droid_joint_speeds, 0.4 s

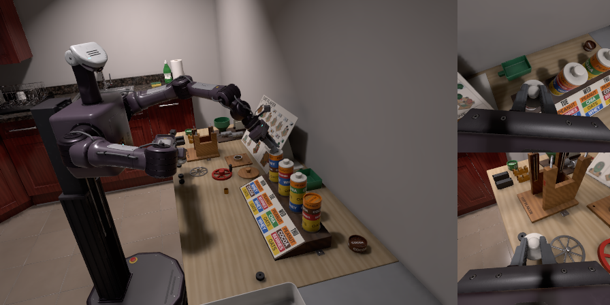R joints 87 18 -106 122 -26 -23 -86, 307 187 84, 11 76 -64, 99 -13 1, 22. L joints 103 9 -100 58 -55 -8 -56, 746 -5 202, 64 -19 -74, -27 -96 0, 22. Torso joints 699. Base. Camera 605 -1072 735, -4 89 -45, 100 1 -7

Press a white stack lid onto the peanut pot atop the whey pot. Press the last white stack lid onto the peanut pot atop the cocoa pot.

[0.00, 0.00, 0.00, 0.00, 0.00, 0.00, 0.00, 0.89, 0.01, -0.01, 0.01, -0.03, -0.01, 0.02, -0.01, 0.88, 0.000, 0.000, 0.000, 0.000]
